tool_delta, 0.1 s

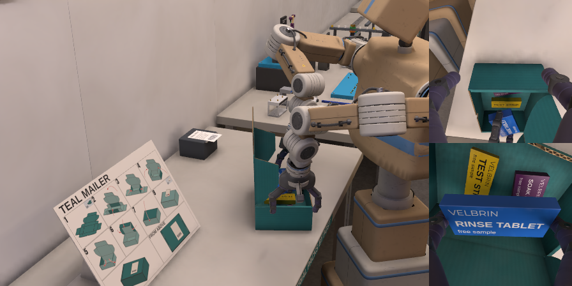R 191 758 1437, -23 97 -5, 21 0 -98, 114, tips 0 -67 147, 0 64 147. L 195 738 1224, 1 95 31, -100 1 1, 98, tips 0 57 146, 0 -57 147. Base. Camera 1662, -1 40 92, 100 3 0

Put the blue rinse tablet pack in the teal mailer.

R498504538499485497485t500510502i500484502 L499503501501500507500t500500500i500500500 B500500500
